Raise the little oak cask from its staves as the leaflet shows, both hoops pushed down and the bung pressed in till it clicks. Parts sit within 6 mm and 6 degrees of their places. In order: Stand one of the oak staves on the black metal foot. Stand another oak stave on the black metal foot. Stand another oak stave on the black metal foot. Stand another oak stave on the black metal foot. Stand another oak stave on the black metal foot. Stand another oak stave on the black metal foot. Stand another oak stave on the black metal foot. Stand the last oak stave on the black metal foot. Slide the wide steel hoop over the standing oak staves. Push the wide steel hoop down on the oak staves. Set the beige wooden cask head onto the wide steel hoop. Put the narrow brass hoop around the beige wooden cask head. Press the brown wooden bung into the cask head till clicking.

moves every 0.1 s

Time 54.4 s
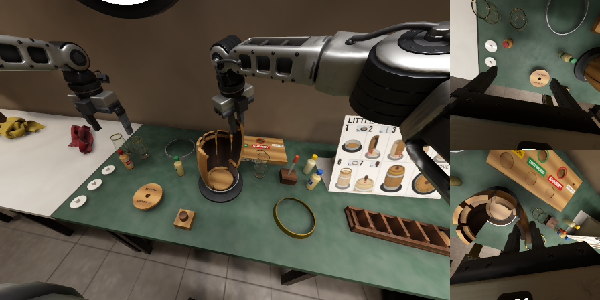C544 R509574353517598511580480556020e550516295 L404577354500600500599500483110e389506285

hold
hold
hold
hold
R500500500
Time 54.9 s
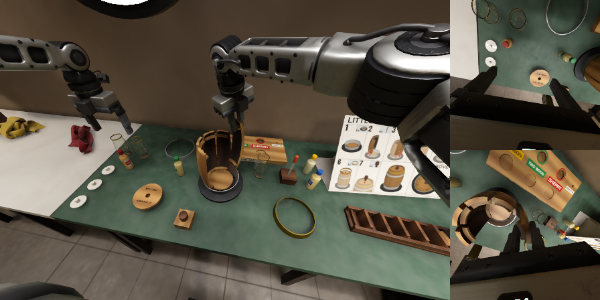C544 R509574353517598512580479556020e550516295 L404577354500600500599500483110e389506285

R499504500
R497511498
R497518497500501500500
R497522498
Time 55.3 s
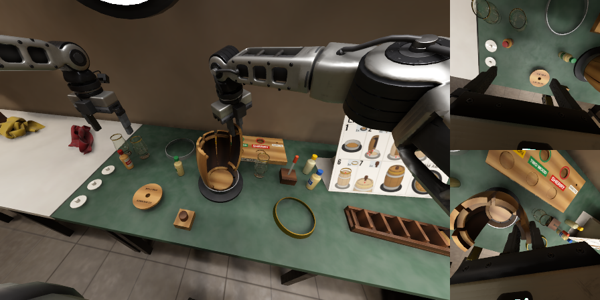C544 R508579353517598512581479555020e549518295 L404577354500600500599500483110e389506285

R498522499
R499519500
R500514500500500501500
R500511499
